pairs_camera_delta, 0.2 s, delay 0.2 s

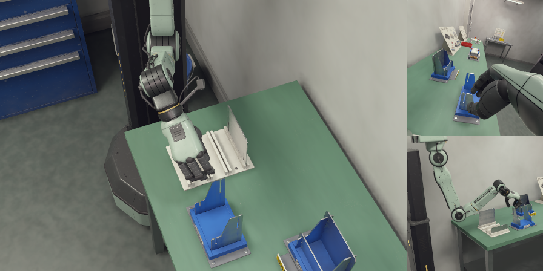R 8 76 1472, 39 55 73, 14 75 -65, 26, tips 20 33 149, 27 79 150, 6 79 150, -16 79 146. Camera 1442, 1 -58 -82

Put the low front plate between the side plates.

position x=-16 y=-14 z=+26 rotation rx=+1.4 ry=+9.6 rz=+13.1 grip=-1 thumb thumb_x=+0 thumb_y=+0 thumb_z=+0 index index_x=+0 index_y=+0 index_z=+0 middle middle_x=+0 middle_y=+0 middle_z=+0 ring ring_x=+0 ring_y=+0 ring_z=+0
